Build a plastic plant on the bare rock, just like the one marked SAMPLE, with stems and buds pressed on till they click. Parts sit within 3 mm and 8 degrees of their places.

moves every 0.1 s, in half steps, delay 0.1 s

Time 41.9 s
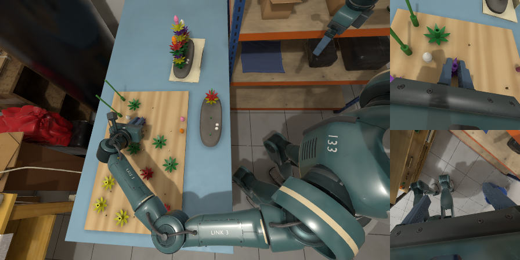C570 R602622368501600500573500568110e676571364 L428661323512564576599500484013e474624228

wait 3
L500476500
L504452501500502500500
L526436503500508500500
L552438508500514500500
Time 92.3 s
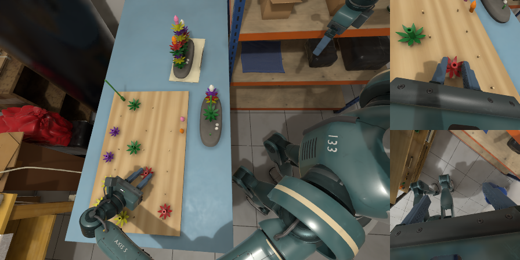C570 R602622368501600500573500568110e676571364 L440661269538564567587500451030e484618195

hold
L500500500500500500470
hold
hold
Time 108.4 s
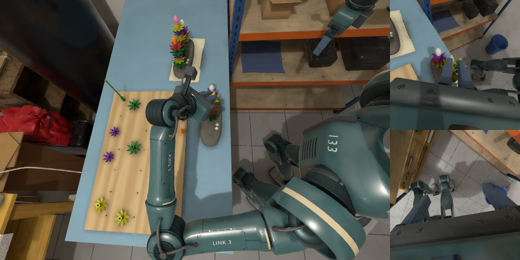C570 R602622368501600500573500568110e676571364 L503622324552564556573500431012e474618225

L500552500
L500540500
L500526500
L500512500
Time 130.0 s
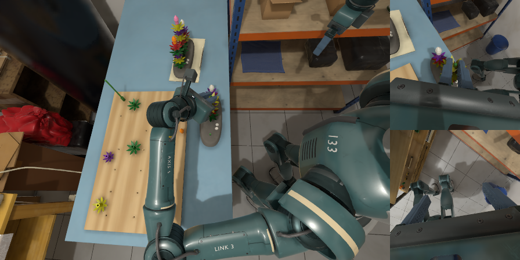C570 R602622368501600500573500568110e676571364 L503622324552564556573501432012e474611222

hold
hold
hold
L499496498
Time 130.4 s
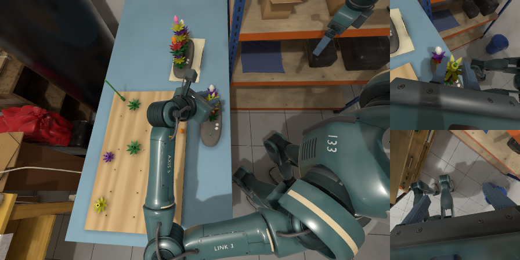C570 R602622368501600500573500568110e676571364 L503623324552564556573500432030e474611222

L488486487
L473472472
L455458459
L441456455500496500500
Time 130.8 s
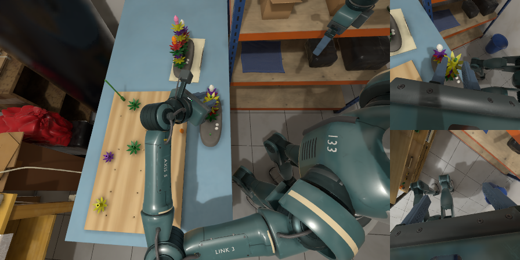C570 R602622368501600500573500568110e676571364 L500619320552564556573500432030e474611220

L430482475500482500500e508490471
L423510500500470500500e507494475
L422528519500462500500
L426534526500462500500
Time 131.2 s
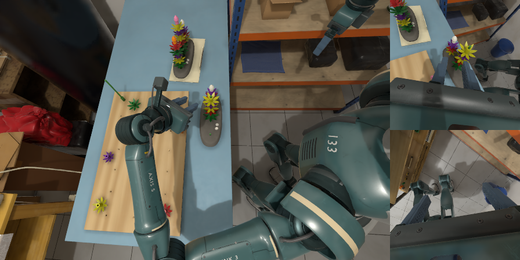C570 R602622368501600500573500568110e676571364 L485617316544564563582500443030e476609214

L427536528500460500500
L429538527500462500500
L429536527500462500500
L427536528500462500500
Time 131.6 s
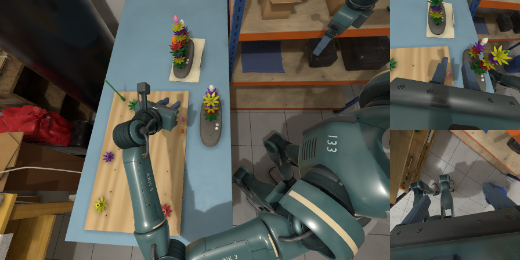C570 R602622368501600500573500568110e676571364 L469624322525564573595500468030e476611213

L427536528501460502500
L429536527501460502500
L429536527500462500500
L429536527500462500500
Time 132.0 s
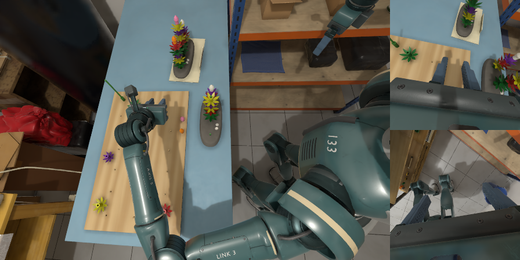C570 R602622368501600500573500568110e676571364 L454632327504564577600500496030e475612215

L429536527499460502500
L429534527499460502500
L428536525500462500500
L428536525500462500500e493496540
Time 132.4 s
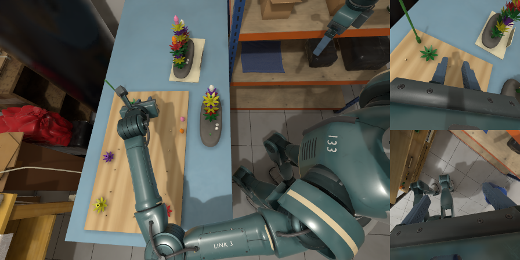C570 R602622368501600500573500568110e676571364 L439639333482564574597500523030e474613221

L428536525501460502500e496498545
L429532527501460502500
L429536527500462500500
L430536525500462500500
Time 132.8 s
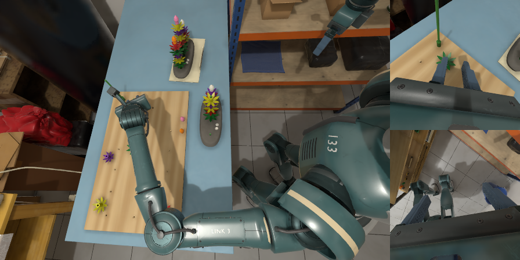C570 R602622368501600500573500568110e676571364 L424646338463564567587500549030e473613231

L436534523500464500500
L444526521501468502500
L464516513499480502500
L485508504
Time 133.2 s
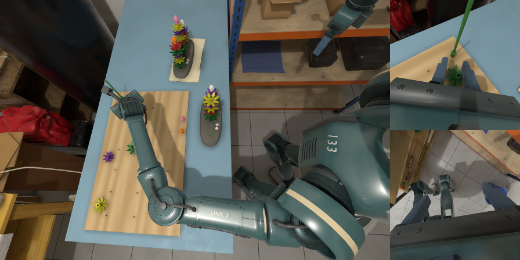C570 R602622368501600500573500568110e676571364 L411653343448564556573500568030e473615244

L496502501500498500500
L500500500
hold
hold
L489516514
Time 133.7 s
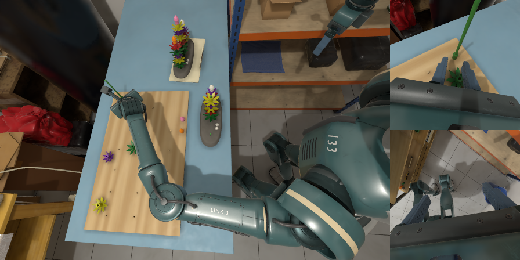C570 R602622368501600500573500568110e676571364 L410653343447564555572500569030e474616246

L481532526
L477538530
L478528525
L479522521
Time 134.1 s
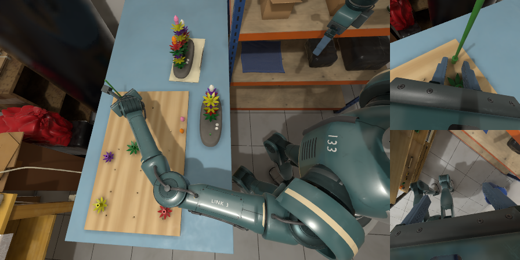C570 R602622368501600500573500568110e676571364 L406659348447564555572500569030e475618253

L483518520
L489512512
hold
hold
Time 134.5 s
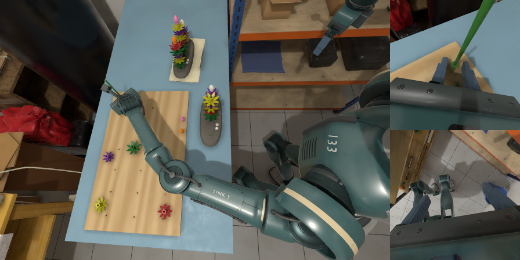C570 R602622368501600500573500568110e676571364 L403663351447564555572500569030e478621261

L499498498500500500470
hold
hold
hold
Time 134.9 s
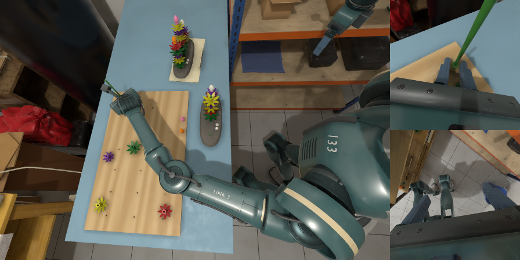C570 R602622368501600500573500568110e676571364 L403662351447564555572500569016e478621261

hold
hold
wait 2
L500476500
L502454499
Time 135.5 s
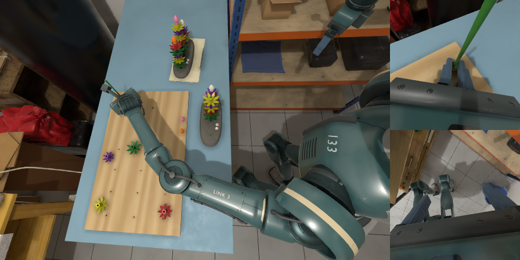C570 R602622368501600500573500568110e676571364 L403662351447564555572500569013e478621261

L518438491500508500500
L538444481500518500500
L557460467500528500500
L572478460500534500500
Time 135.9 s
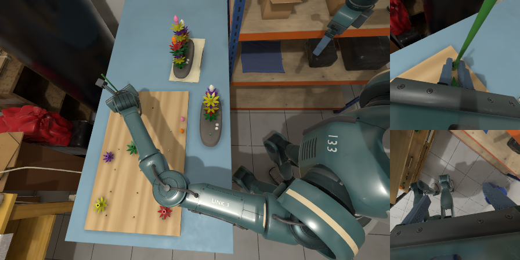C570 R602622368501600500573500568110e676571364 L408650348451564559577500563013e475616254

L579492456499538498500
L581498456499538498500e497498411
L581498456499538498500
L583498455499538498500
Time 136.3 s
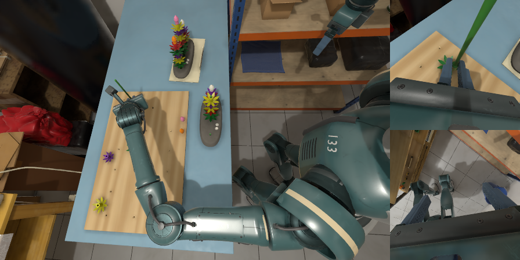C570 R602622368501600500573500568110e676571364 L424648339468564570591501542013e473616235

L581500456499540498500
L579500456502538499500
L581502456502538499500
L582502453499538498500
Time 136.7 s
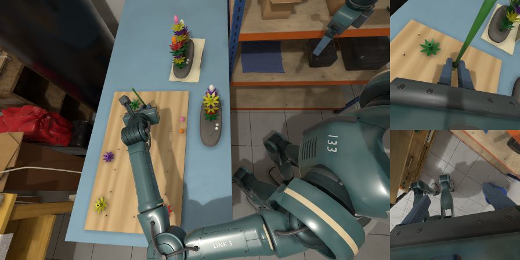C570 R602622368501600500573500568110e676571364 L441648330487564576599501516013e475616220

L581500456499540498500
L581502456499540498500
L581504456500538500500
L580506454500538500500
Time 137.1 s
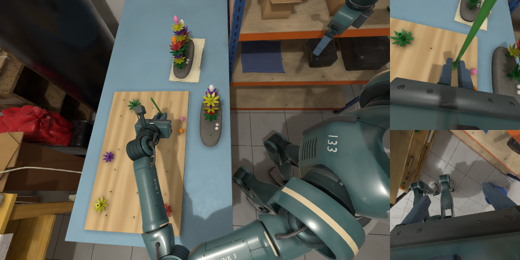C570 R602622368501600500573500568110e676571364 L458648320509564576599500489013e478617209

L580508454499538498500
L580508454499538498500
L580510454499538498500
L580512454500540500500
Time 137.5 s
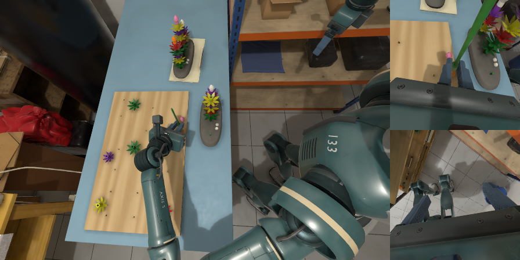C570 R602622368501600500573500568110e676571364 L474649311528564571593500463013e481617201

L580514454500540500500
L578516454499538498500
L569516459499532498500
L557516467500528500500
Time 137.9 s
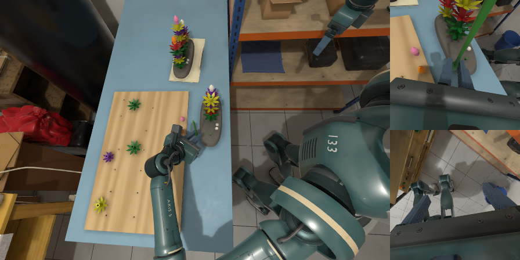C570 R602622368501600500573500568110e676571364 L491653301546564561579500439013e484616196

L535510477500518500500
L516504491
hold
L500500500
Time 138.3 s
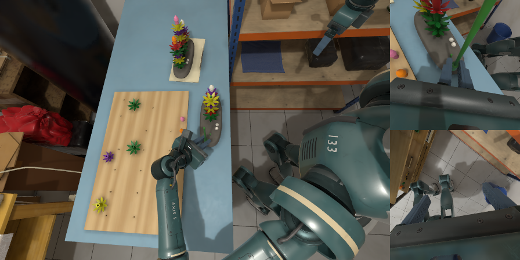C570 R602622368501600500573500568110e676571364 L497654297553564556573500431013e485616194

hold
hold
L506500515
L513502530
L516502535e483504528
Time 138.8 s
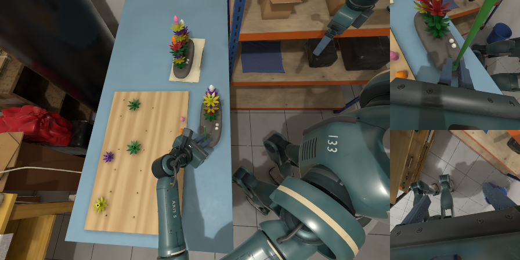C570 R602622368501600500573500568110e676571364 L498654299553564556573500431013e485616194

L515502529e486500525
L510502520
L507506510
L504508505
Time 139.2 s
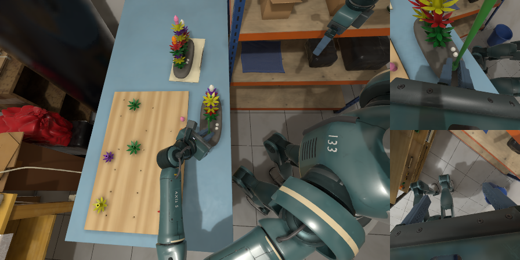C570 R602622368501600500573500568110e676571364 L501655305552564556573500431013e482617200

L503508503
L503508503
L502506501
L502506501
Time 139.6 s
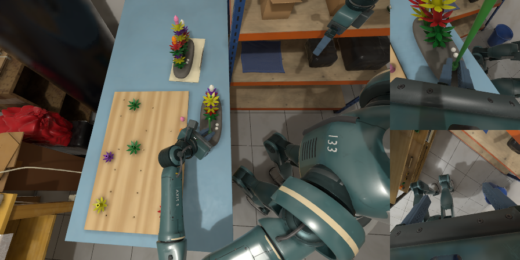C570 R602622368501600500573500568110e676571364 L501656305553564556573500431013e481618200

L502506501
L500508500
L500512500
hold
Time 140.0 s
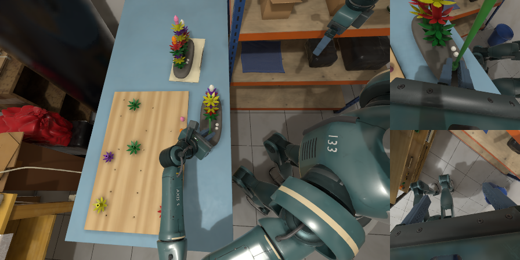C570 R602622368501600500573500568110e676571364 L502658305552564556573500431013e481618200

hold
hold
L500506500
L500512500
L500518500
